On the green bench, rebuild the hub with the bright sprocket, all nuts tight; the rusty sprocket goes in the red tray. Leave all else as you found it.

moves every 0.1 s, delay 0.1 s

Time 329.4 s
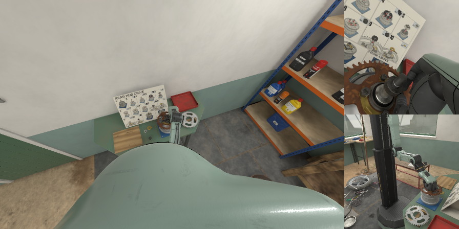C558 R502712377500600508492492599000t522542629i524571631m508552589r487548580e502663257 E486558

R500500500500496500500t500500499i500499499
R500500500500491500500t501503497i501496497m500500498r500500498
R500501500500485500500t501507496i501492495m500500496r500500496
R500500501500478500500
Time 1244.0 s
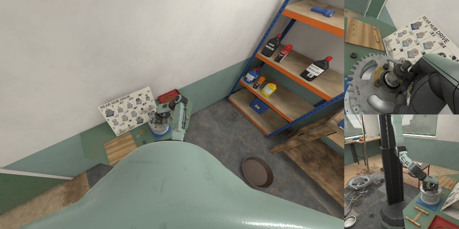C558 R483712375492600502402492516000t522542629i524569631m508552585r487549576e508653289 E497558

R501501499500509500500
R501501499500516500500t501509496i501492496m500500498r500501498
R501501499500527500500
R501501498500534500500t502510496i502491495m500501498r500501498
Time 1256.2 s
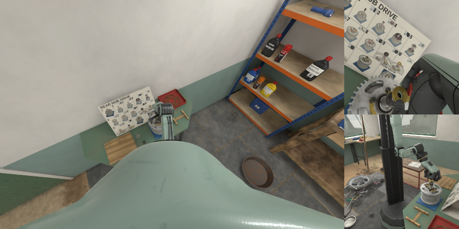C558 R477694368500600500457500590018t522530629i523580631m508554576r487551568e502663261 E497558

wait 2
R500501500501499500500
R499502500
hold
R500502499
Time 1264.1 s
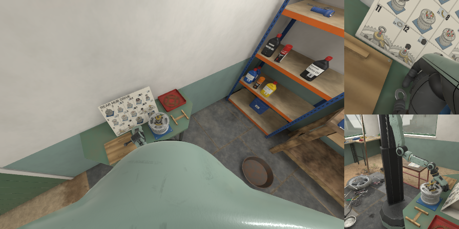C558 R430748348500600500462500593014t522533628i523580630m508553589r487549580e494663256 E497558

Rt500501500i500495500
Rt500502500i500495500
Rt500503500i500495500
Rt500500499i500499499r500500499
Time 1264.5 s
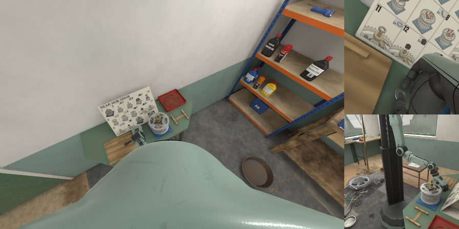C558 R430747348500600500462500593012t522534629i523576631m508553589r487549580e494663256 E497558

Rt501502498i501497498m500500497r500500496
Rm500500496
R500498500t501504499i501496499r500500496
R500494500m500500496r500500497
R501488501t500503499m500500496r500500497
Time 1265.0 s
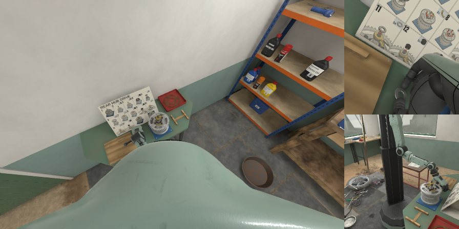C558 R430747348500600500462500593012t523534629i524576631m508553585r487549575e494663256 E497558

R502480502m500500496r500500497
R506471504500499500500i500495498m500500496r500501497
R510463506
R515457508500499500500
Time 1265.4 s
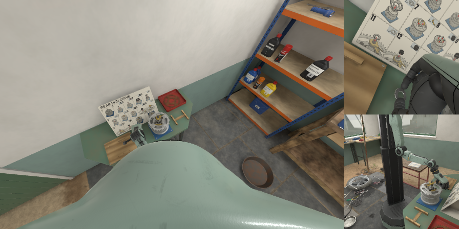C558 R432737349500600500462500592012t523534629i523576631m508553580r487549571e497663253 E497558

R520453511500498500500m500501498r500501498
R524453512
R528455513
R533458514500499499500
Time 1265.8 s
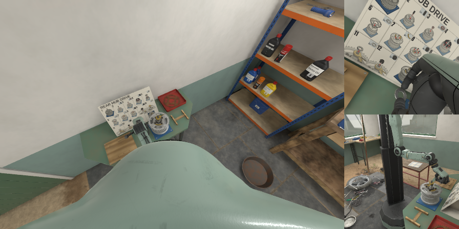C558 R441716354499600501460499592012t523534629i523576631m508554578r487550569e499664252 E497558

R537461515500498499500
R539465516
R540470516499499500500
R538475516
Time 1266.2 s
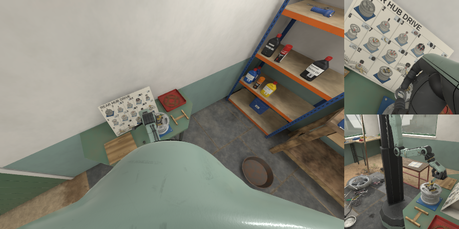C558 R457700360499600501458499591012t523534629i523576631m508554577r487551569e500663255 E497558

R535481514
R530487511
R525492510
R519498508
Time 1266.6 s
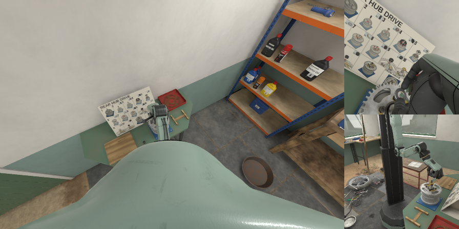C558 R472692366499600500458499591012t523534629i523576631m508554577r487551569e501663260 E497558

R513504505
R507507502
R502507501
R500505500
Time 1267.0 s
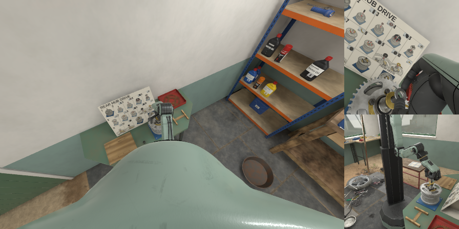C558 R477694368500600500458500591012t523534629i523576631m508554577r487551569e501663261 E497558

hold
hold
hold
R500501500500499500500
R500503500
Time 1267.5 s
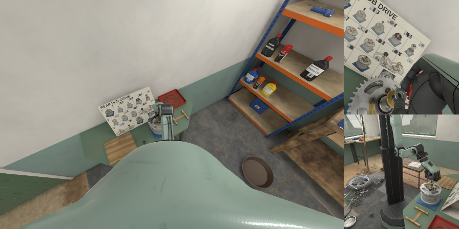C558 R477695368500600500458500591012t523534629i523576631m508554577r487551569e501663260 E497558

R500503500
R500502499
R501502499
R501502500
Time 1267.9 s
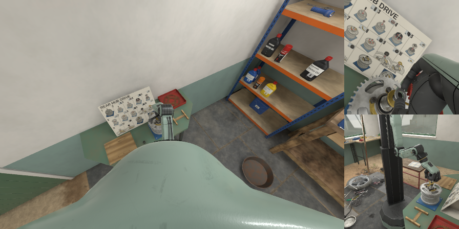C558 R477696368500600500457500590012t523534629i523576631m508554577r487551569e502663260 E497558

R500502501
hold
R499501500
R500502500
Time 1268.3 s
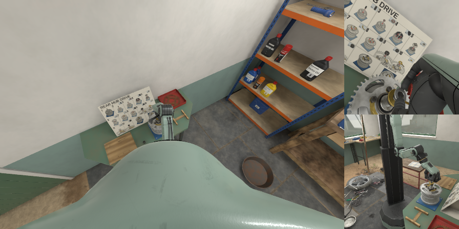C558 R477697368500600500457500590012t523534629i523576631m508554577r487551569e502663260 E497558

hold
hold
hold
hold
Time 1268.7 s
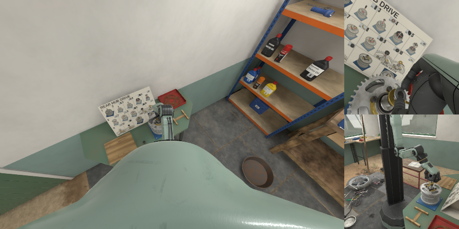C558 R477697368500600500457500590012t523534629i523576631m508554577r487551569e502663260 E497558

R500502499
R500504499
R500505500
R500505500
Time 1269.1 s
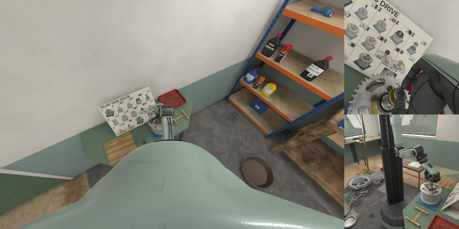C558 R477698368500600500457500590012t523534629i523576631m508554577r487551569e502663259 E497558

R500505500
R500504500
R500503500
hold
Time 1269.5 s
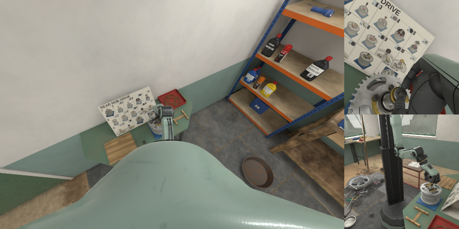C558 R477700368500600500457500590012t523534629i523576631m508554577r487551569e502663259 E497558

hold
Rt499503498i501497498
Rt499501500i500499500
Rt500499500i500501500
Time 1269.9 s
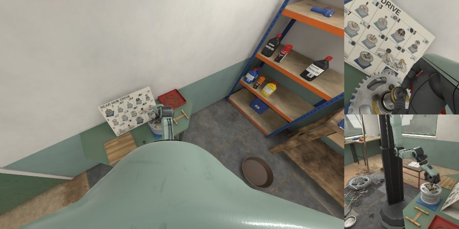C558 R477701368500600500457500590012t522534629i524576631m508554577r487551569e502663259 E497558

hold
Rt501498500i500501500
Rt500497500i499505500m500499505r500499504
Rt500498500m500499508r500499506
Ri500503499m500499509r500499507
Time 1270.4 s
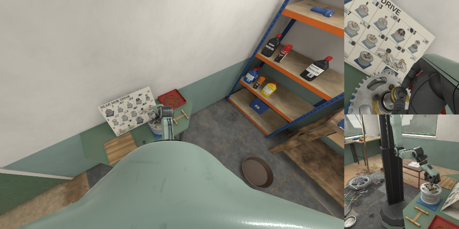C558 R477701368500600500457500590017t523531629i523581631m508553582r487550573e502663259 E497558

Rt500501499m500500506r500499506
R500499500m500500504r500499504
R500498500
R500496500r500500501
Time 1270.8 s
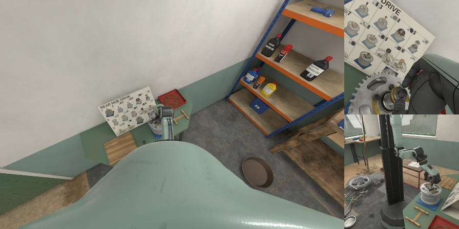C558 R477700368500600500457500590016t523532628i523581630m508553589r487548579e502663259 E497558

R500493500r500500501
R500490500
R499488500
R497489498500499499500
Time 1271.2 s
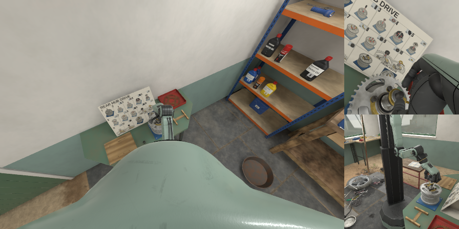C558 R477696368500600500457500590016t523532628i523581630m508553589r487548580e502663260 E497558

R493491495
R486496490500498500500
R479501484500497500500
R472509478499497500500
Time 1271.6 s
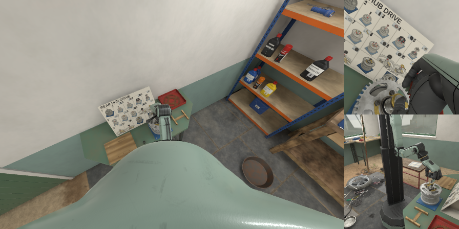C558 R471694363501600500454500589016t523532628i523581630m508553589r487548580e501663257 E497558

R468515475500497500500
R468522472500496500500
R469527470500496501500
R470532471500496501500
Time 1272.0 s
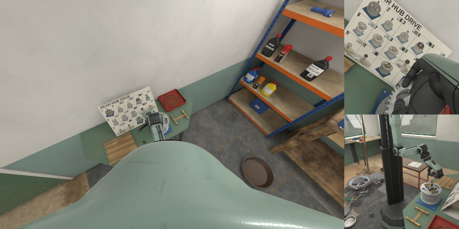C558 R457703351501600500450500586016t523532628i523581630m508553589r487548580e502664247 E497558

R472534472500496501500
R477536474500497500500
R482538477500497500500
R487538483500497501500
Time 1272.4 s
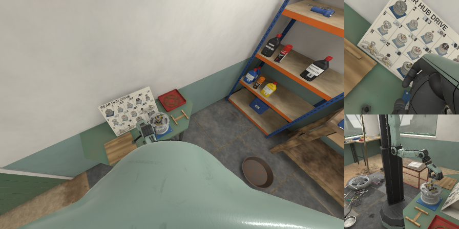C558 R447719340502600500445501584016t523532628i523581630m508553589r487548580e505664240 E497558

R493538487
R498534492500499501500
R500529494
R501523497
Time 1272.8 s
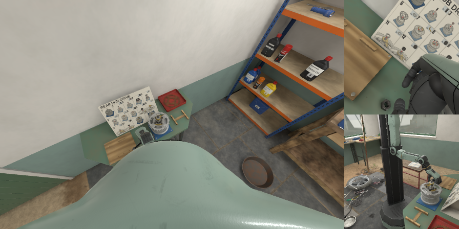C558 R445734336501600500443500582016t523532628i523581630m508553589r487548580e506664239 E497558

R501519498
R500512499
R500507500
hold
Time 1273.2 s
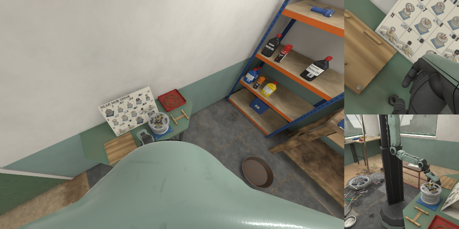C558 R445741335501600500443500582016t523532628i523581630m508553589r487548580e505664239 E497558

hold
hold
R500500500
R500501500t500501500i500499500
R500504499500501501500
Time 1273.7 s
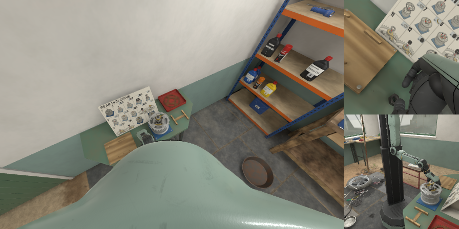C558 R445741335500600500443500582016t523532628i523581630m508553589r487548580e505664239 E497558

R500507497500503501500t500503499i500497499m500500497r500500497
R500509496500503500500t500500501i499500500m500500501r500500501
R500509498500502500500t500502500i500498500m500499500r500500499
R500507499t500500501i500500501m500500502r500500501
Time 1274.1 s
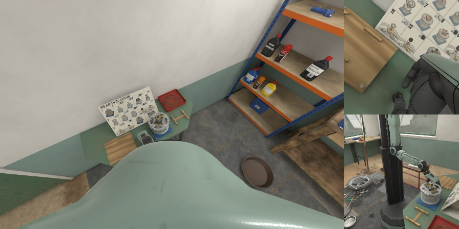C558 R445744334500600500446500584013t523534629i523580630m508552589r487548579e506664239 E497558

R500505500
Rr500500501
hold
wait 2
Rt500502500i500498500
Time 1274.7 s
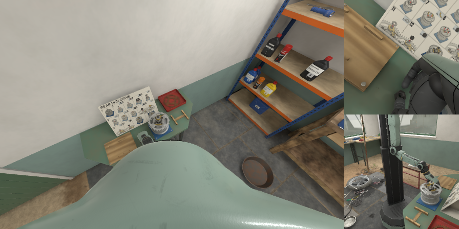C558 R445746334500600500447500585013t523534629i523579631m508553589r487548580e506664239 E497558

Rt500505500i501495500
hold
Ri501495500
Ri500495500
Rt500497499i500499499
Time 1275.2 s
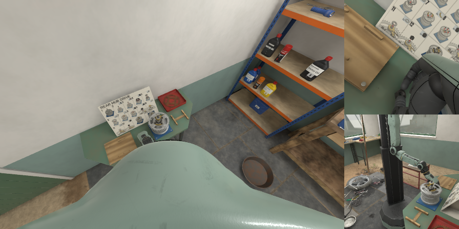C558 R445746334500600500447500585006t523538629i524574631m508553589r487548580e506664239 E497558

Rt500501498i500497498m500500499r500500499
Rt500505497i501495497m500500496r500500496
Rt501509497i502491497
R500496500m500500496r500500496
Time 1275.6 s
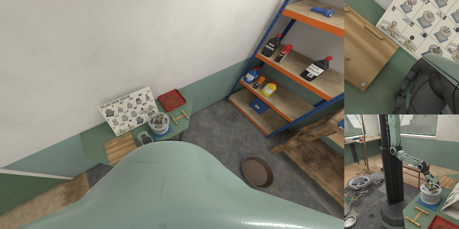C558 R445746334500600500447500585007t523537628i524573630m508553586r487548576e506664239 E497558

R501491500i501491496m500500496r500500497
R501484501500498500500t500510496i501491495m500500496r500500497
R501477501500495500500m500500496r500501497
R503467503500489500500m500500496r500501497
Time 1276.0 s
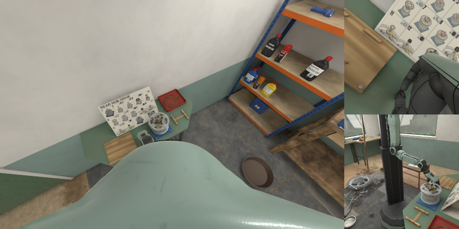C558 R445739334500600500444499583007t522537629i524572631m508553581r487549572e506664238 E497558

R506459506500483500500
R510454511500479500500m500500497r500501497
R514453515499477499500
R518454520499476500500m500501498r500501498
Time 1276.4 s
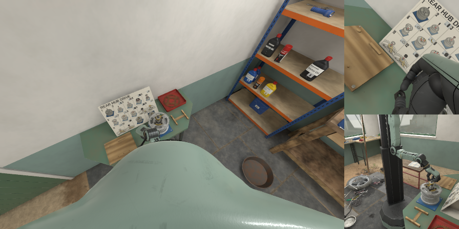C558 R449719338500600501422500562007t522537629i524572631m508553577r487550569e504664242 E497558

R522456524499476500500
R526458526499476500500m500501499r500501499
R528460528499476499500
R528465529499477499500
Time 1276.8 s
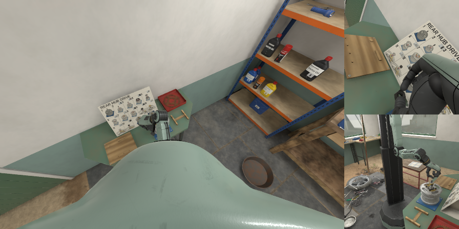C558 R460701349499600501405499530007t522537629i524572631m508554576r487551568e501662261 E497558

R528470530499478500500
R526477529499480500500
R523483527499483499500
R518489523499486499500
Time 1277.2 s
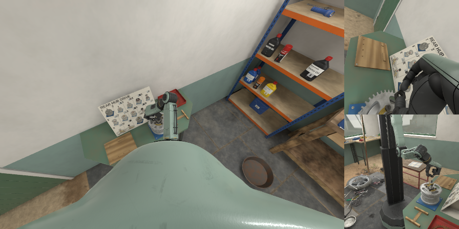C558 R471691361499600500400499501007t522537629i524572631m508554576r487551568e503656283 E497558

R514495519499489499500
R510502513500493499500
R505507508500496500500
R502508503500498500500
